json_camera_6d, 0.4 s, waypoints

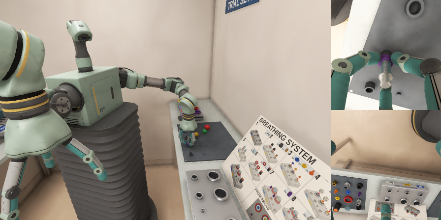R -207 140 330, 5 92 39, 31 -39 87, 142, tips 0 -82 147, 71 41 147, -71 41 147. L 131 183 970, 5 92 39, 55 -35 76, 19, tips 0 17 147, 15 -9 147, -15 -9 147. Base. Camera 583, -5 -92 -39
{"right": {"position": [-0.207, 0.140, 0.330], "rotation": [-0.949, -0.077, 0.306, 0.311, -0.388, 0.868], "gripper": 0.142, "thumb": [0.000, -0.082, 0.147], "index": [0.071, 0.041, 0.147], "middle": [-0.071, 0.041, 0.147]}, "left": {"position": [0.131, 0.183, 0.970], "rotation": [-0.833, -0.175, 0.525, 0.552, -0.347, 0.759], "gripper": 0.019, "thumb": [0.000, 0.017, 0.147], "index": [0.015, -0.009, 0.147], "middle": [-0.015, -0.009, 0.147]}, "base": [0.000, 0.000, 0.000]}

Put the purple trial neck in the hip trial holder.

{"right": {"position": [-0.207, 0.140, 0.330], "rotation": [-0.949, -0.076, 0.306, 0.311, -0.388, 0.868], "gripper": 0.142, "thumb": [0.000, -0.082, 0.147], "index": [0.071, 0.041, 0.147], "middle": [-0.071, 0.041, 0.147]}, "left": {"position": [0.131, 0.175, 0.967], "rotation": [-0.835, -0.175, 0.521, 0.548, -0.348, 0.761], "gripper": 0.001, "thumb": [0.000, 0.001, 0.139], "index": [-0.003, 0.001, 0.135], "middle": [0.004, 0.002, 0.135]}, "base": [0.000, 0.000, 0.000]}
